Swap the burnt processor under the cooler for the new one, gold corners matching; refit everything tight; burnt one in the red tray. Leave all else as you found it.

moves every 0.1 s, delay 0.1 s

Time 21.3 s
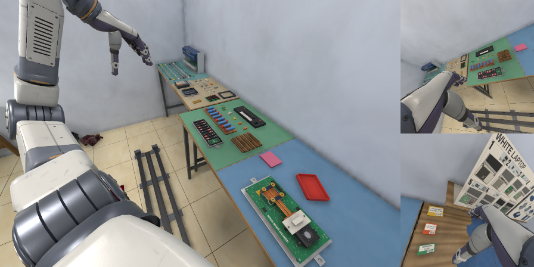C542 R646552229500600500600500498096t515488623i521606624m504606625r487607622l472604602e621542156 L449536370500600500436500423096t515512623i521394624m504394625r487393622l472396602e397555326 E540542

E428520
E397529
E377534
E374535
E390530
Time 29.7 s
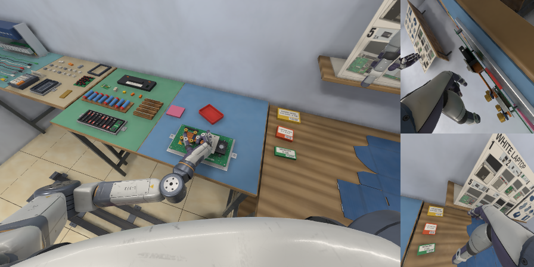C554 R606548333500600500572500569096t515488623i521606624m504606625r487607622l472604602e639539264 L499615335481504598402500481050t515499625i515410625m506457575r490460567l479461560e402611273 E495554

L498501499495501499500t500488500i500512500
L497501499494502499500t500490500i500512500
L497501499494502499500t500491500i500512500
L497500499495502499500t500491500i500505500
L498501500495501499500t500490500i500505500
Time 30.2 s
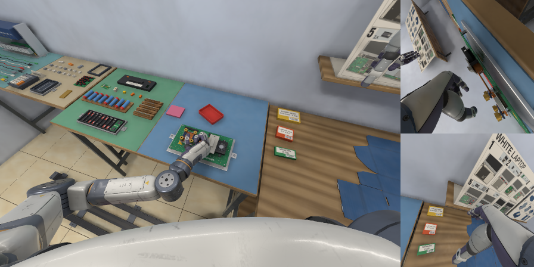C554 R606548333500600500572500569096t515488623i521606624m504606625r487607622l472604602e639539264 L498616334484513598401500484024t515482625i515429626m506457575r490460567l479461560e400609274 E495554

L497500500495501499500t501488497i502515496m500500498r500499498l500500499
L497501500495501499500t500497500i500502500m500500499r500499500l500500499
L497501499495501500500t501485496i502513496m500500499r500500499
L498501499494502500500t503471488i504525488m500500497r500500497l500500498
L498500500494502499500t499504501i498494501m500500501r500500501l500500501
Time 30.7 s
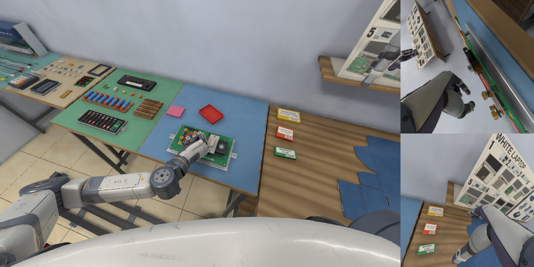C554 R606548333500600500572500569096t515488623i521606624m504606625r487607622l472604602e639539264 L496617334486521597401500486005t516469623i517440624m507457573r490460566l479461559e397607275 E495554

L498501500495501499500r500500501l500500501
L497501499495501499500
L497501499494501499500
L497500500494502499500
L498501500495502500500
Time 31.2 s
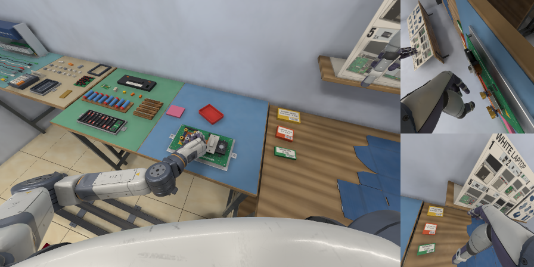C554 R606548333500600500572500569096t515488623i521606624m504606625r487607622l472604602e639539264 L495618333489531595401500488011t515472624i515435625m507457574r490460566l479461559e395604276 E495554

L497501500495501500500
L497501499495501500500
L497500500495501499500
L498500500495502499500
L498501500494502499500
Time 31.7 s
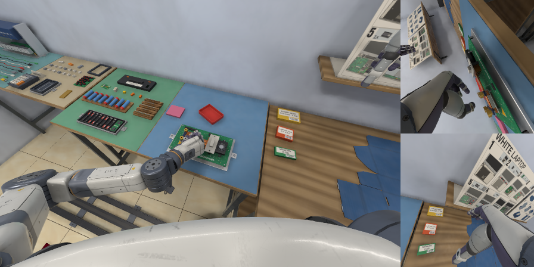C554 R606548333500600500572500569096t515488623i521606624m504606625r487607622l472604602e639539264 L494618333491539592400500491012t515473624i515434625m507457574r490460566l479461559e393600277 E495554

L497501500494501500500
L497501500495501500500
L498502499495501500500
L498503499496501500500
L499506500497501500500
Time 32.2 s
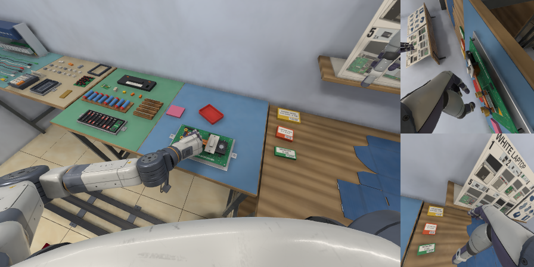C554 R606548333500600500572500569096t515488623i521606624m504606625r487607622l472604602e639539264 L493619333494547588400500493012t515473624i515434625m507457574r490460566l479461559e390597278 E495554

L499510500498501500500e498498500
L499513500
L500513500
L500511500
L500507500
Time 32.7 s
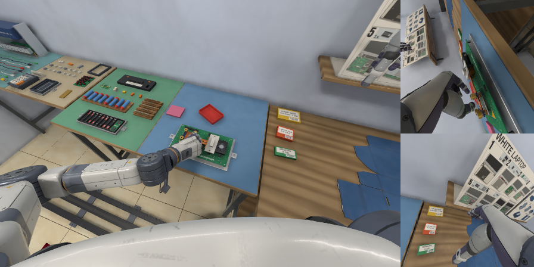C554 R606548333500600500572500569096t515488623i521606624m504606625r487607622l472604602e639538264 L493624333495550587400500494012t515473624i515434625m507457574r490460566l479461559e390597277 E495554

hold
hold
hold
Lt500494500i500504500
hold
Lt500495500i500504500
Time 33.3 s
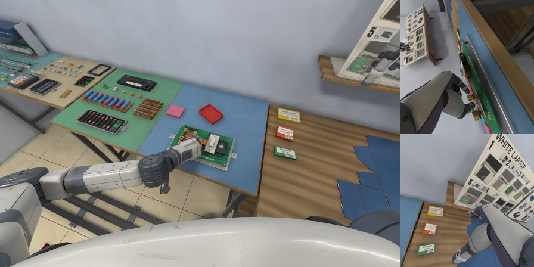C554 R606548333500600500572500569096t515488623i521606624m504606625r487607622l472604602e639538264 L493626333495550587400500494010t515471624i515435625m507457574r490460566l479461559e390597277 E495554

Lt500495500i500504500
Li500504500
Lt500499500i500501500
Lt502481493i503518493m500500498r500500499l500500499
Lt505463481i507534481m500500497r500500497l500500497
Lt507453469i510544469m500500497l501500497
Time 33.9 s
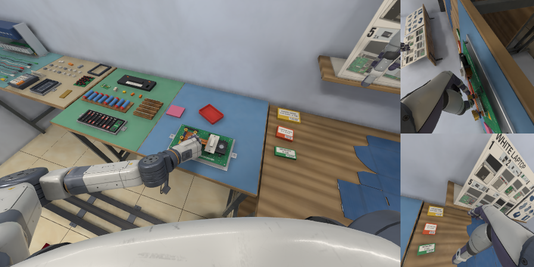C554 R606548333500600500572500569096t515488623i521606624m504606625r487607622l472604602e639538264 L493625333495550587400500494001t515465624i516441625m507457573r490460565l479461559e390597277 E495554

Lt507454470i510543470m500500497r500500497
Lm500500497r500500497l501499498
Lt507456471i510545469m500500497l500499498
Lm500500497r500500497l500500498
Lm500500497l500500498
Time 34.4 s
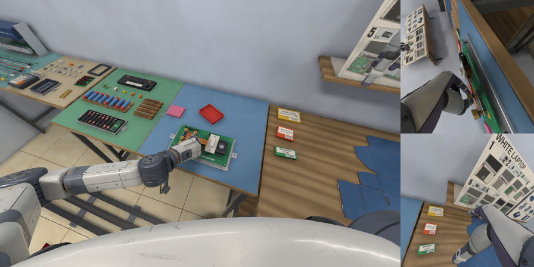C554 R606548333500600500572500569096t515488623i521606624m504606625r487607622l472604602e640538264 L492626333495550587400500494000t515462623i516440625m507456568r491460561l479460555e390597277 E495554

Lm500500497r500499497l500499498
L502500500500498500500
L504500500500489500500m500500497l500499498
L506500500500479500500t507457472m500499498r499499499
L507500501500472500500
